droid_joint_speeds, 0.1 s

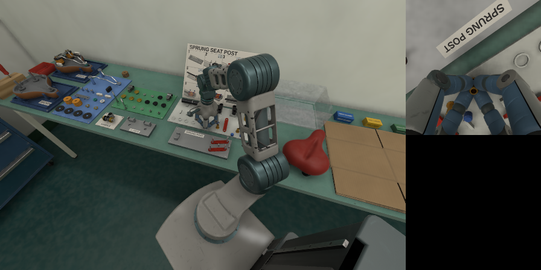R joints 92 -77 25 106 0 49 32, 425 -269 813, 0 0 -100, 67 -74 0, 8, tips 0 -13 157, 14 0 157, 0 14 158, -14 0 157. Torso joints 501. Camera -3 115 1465, 47 -39 -79, -64 -77 0

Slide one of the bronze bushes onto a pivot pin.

[0.00, -0.02, -0.17, 0.03, 0.00, 0.14, 0.02, 1.00, 0.000, 0.000, 0.000, -0.012, 0.000, -0.010, 0.000, -0.011, -0.006, 0.010, 0.000, -0.007, 0.001]
